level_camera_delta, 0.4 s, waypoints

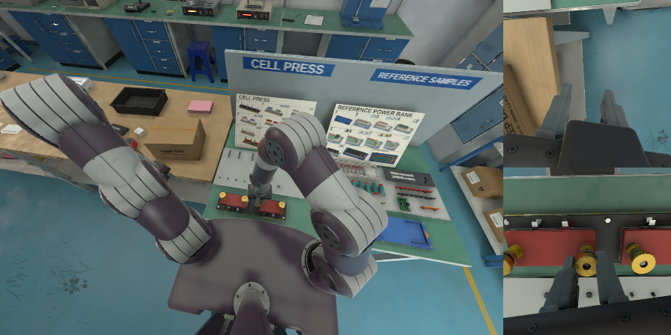R 34 723 273, 1 100 1, -100 1 1, 25. L -349 650 321, 12 98 13, -39 17 -91, 39. Base. Camera 1639, 0 85 52, 100 0 0

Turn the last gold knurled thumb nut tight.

R500501497500611501493 L500500500 B500500500
